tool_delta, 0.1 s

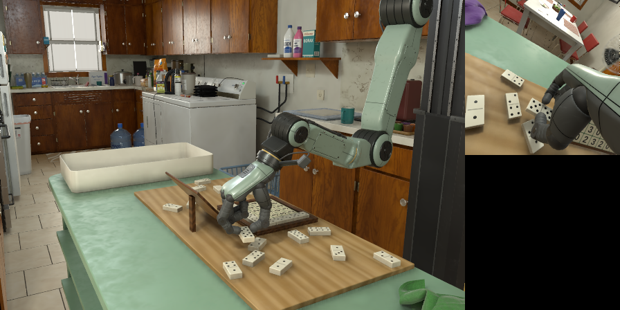R 27 389 903, 3 100 -5, -96 1 -28, 10, tips 23 35 129, 24 75 131, 8 52 78, -13 50 70. Camera 446, 0 22 98, 100 0 0

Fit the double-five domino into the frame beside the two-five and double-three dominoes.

R486484497500499518490t500504498i501496498m500501499r500501498
